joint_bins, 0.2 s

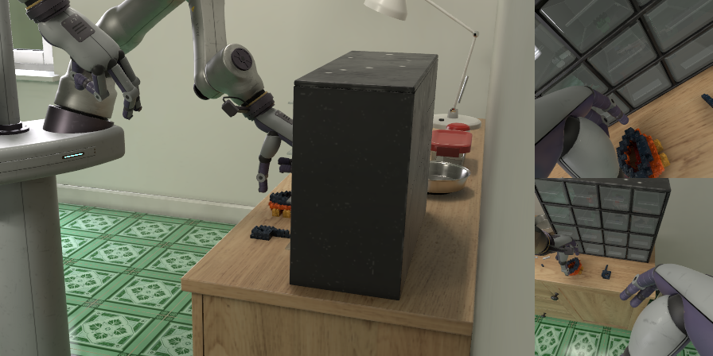R joints -18 40 70 5 56 4, 567 -54 248, -40 32 -86, 89 36 -28, 92, tips 17 -3 137, 27 105 138, 6 106 138, -11 31 88. L joints 0 49 101 -98 39 120, 653 273 49, 0 0 -100, -79 -62 0, 51, tips 17 -1 137, 27 -101 138, 6 -36 98, -11 -30 88. Camera 1556 -564 435, -72 63 -29, 65 76 1

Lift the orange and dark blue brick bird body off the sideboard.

128 128 128 128 128 128 222 128 128 128 128 128 128 128 128 128 128 128 128 131 132 129 120 127 136 128 128 128 128 128 128 128 128 128 128 128 128 128
